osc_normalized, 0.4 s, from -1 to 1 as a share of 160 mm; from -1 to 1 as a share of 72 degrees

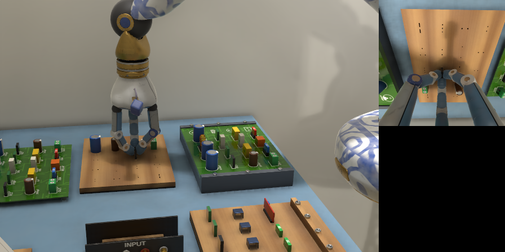R 604 -79 34, 1 0 -100, 89 -46 1, 1, tips 0 -8 146, 7 5 147, -7 4 146. Base. Camera 604 848 455, -11 -92 -38, -99 11 1

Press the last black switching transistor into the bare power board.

[-0.016, -0.007, 0.113, 0.000, 0.000, 0.000, 1.00, 0.000, 0.000, 0.000, 0.006, 0.001, 0.002, 0.000, 0.000, 0.000, 0.000, 0.000, 0.000]
